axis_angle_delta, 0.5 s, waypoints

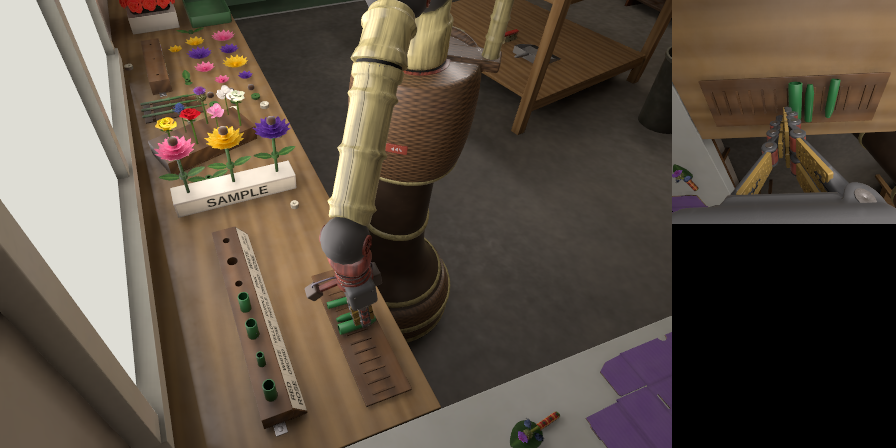R 722 51 920, -11 13 -98, -79 -62 0, 0. Base. Camera 1239 149 1772, -65 -20 -73, -30 95 0

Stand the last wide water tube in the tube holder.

position: 1.3 -3.4 1.2; rotation: 0.12 0.98 -0.13 0.2; gripper: 3.3
base: -0.1 0.0 0.0
